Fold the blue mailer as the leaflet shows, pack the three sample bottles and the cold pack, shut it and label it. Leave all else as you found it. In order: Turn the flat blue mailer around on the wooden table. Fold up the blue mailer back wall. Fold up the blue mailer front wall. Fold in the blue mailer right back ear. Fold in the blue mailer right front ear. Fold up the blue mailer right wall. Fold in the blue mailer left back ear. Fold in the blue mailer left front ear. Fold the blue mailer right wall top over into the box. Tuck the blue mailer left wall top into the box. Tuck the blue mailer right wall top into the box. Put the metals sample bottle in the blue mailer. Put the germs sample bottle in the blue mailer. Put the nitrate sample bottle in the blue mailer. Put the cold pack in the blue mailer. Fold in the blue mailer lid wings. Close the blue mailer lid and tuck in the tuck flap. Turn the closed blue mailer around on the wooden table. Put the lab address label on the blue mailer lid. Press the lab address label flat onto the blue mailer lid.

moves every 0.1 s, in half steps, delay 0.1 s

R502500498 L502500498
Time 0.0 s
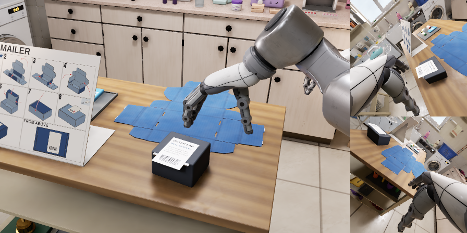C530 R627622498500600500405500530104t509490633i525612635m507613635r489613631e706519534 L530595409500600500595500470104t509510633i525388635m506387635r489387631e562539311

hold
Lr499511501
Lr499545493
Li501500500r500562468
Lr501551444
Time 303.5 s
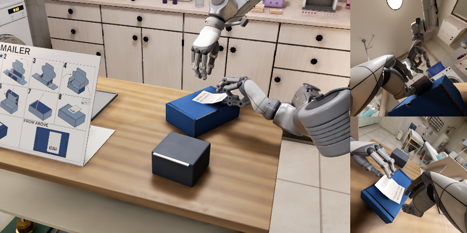C530 R533617523500600500439500421024t515531634i525571635m507571635r489543572e619523549 L545625497425544549537590476022t515469635i525431635m506431635r489457571e581583389

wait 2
L502498498
hold
L502500498
hold
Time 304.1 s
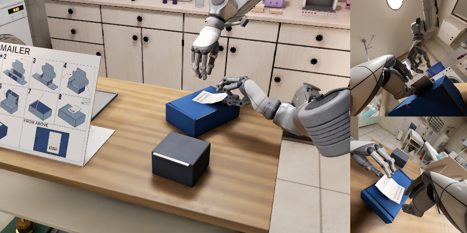C530 R533617523500600500439500421024t515531634i525571635m507571635r489543572e619523549 L545624497425544549537590476022t515468635i525431635m506431635r489457571e580583389

hold
R481510479 L498504500t501495500i500503500m500503500
R463520461498502500500 L494506501t501493500i500504500m500505500
R455526452500504500500 Li500504500
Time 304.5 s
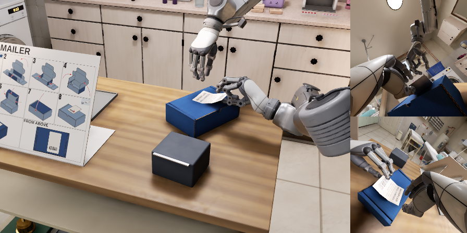C530 R529620519500600500439500421024t515531634i525571635m507571635r489543572e615526545 L544625498425544549537590476015t516464635i525434635m506433635r489457571e581583389

R458528456500506500500 Lt501494500i500505500m500505500
R468536464 L502500500t501495500i500505500m500505500
R479546476502502502500 Lt501495500i500505500m500505500
R491544488 Lt501495500i500505500m500505500
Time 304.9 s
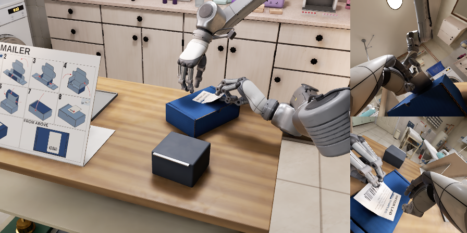C530 R521628512501600500437500423024t515531634i525571635m507571635r489543572e609535536 L544625498425544549537590476002t517458635i525440635m506440635r489457571e581583390

R499532494 Li500505500m500505500
R502526498 Lt501494498i499503499m500502499
R502530500 Lt502480491i498509495m500507495r500499497
R502532500t500505500i500498500m500499500r500500499 Lt504469484i497513493m499512492r500500497
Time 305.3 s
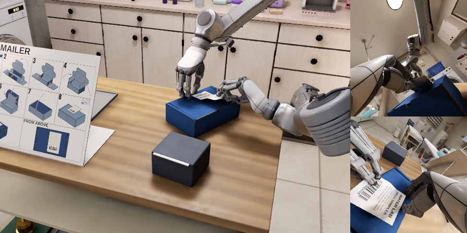C530 R520630512500600500436500423024t515530634i525570635m507570635r489543572e608539534 L545625498425544549537590476000t518453634i525443635m507444634r489456570e581583390

Rt501509498i500496499m500497499r500500497 Lt502476488i497512494m499510494r500500497
Rt501513498i499495499m500496499 Lt501481491m499508496r500500497
Rt501512498r500500497 Lt501482492m500506497r500500497
Rt501511498m500499500r500500497 Lt501482491r500500497
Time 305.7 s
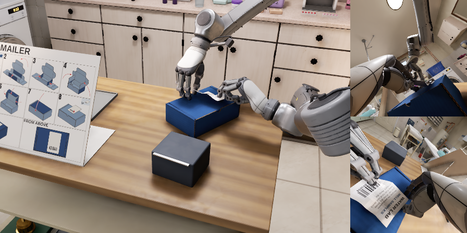C530 R520630512501600501436501423019t515532634i525567635m507566634r489544568e608539533 L545625498425544549537590476000t518451633i525442635m506446633r489456566e581583390

Rt500508499i500499500r500500497 Lt501482491i497514494r500499497
Rt500505499i501501500m500501500r500500497 Lt501481491r500499497
Rt500503500i501502501m500502501r500501497 L494504501t500481491r500499497
Rt500502500i501503501m500503501r500501499 Lt500481492
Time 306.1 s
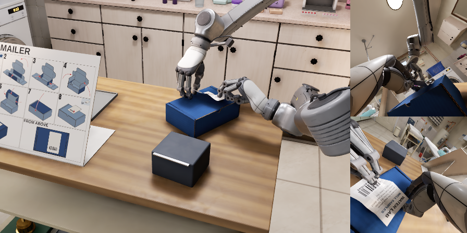C530 R520631512501600501436502423018t516532633i525566634m507567634r489544564e608539533 L544625498425544549537590476000t518451633i525442635m506446633r489455562e581583390

Rt500501500r500501501 Lt500481492r500499498
Rr500500502 Lt500481492
Rt500501501i501504501r500500503 Lt500481491r499498499
Rt500503500 L498500500t499486493i498510496m500503498
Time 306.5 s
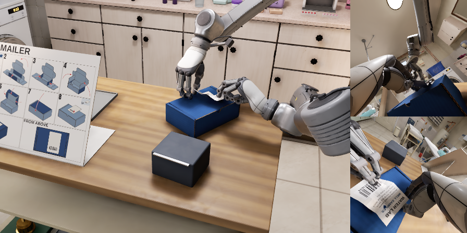C530 R520631512501600501436502423019t515531633i525565634m507567634r489544566e608539533 L544625498425544549537590476000t518451633i525442635m506446633r489454560e581583390

Rt500504500i500503501m500502501r500500501 L496490501t498490495i498508497m500502499
Rt500504500m500501501r500500499 L496482501t498492497i498507498m500501500
L498480500t497494498m500500501e487484499
L500482498t497495498m500499500
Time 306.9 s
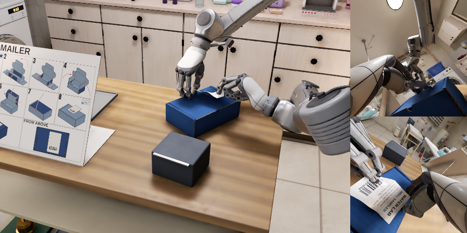C530 R520631512501600501436502423019t515531633i525566634m507567634r489545566e608539533 L544621498425544549537590476000t518452633i525442635m506445634r488453560e579581389

Rt500503500m500502501 L503482495t497495498i499506497m500499500
Ri501503501 L505484495t497496498
Rt500502500r500500501 L505482495t497496498i499504498
L505482495t497496499
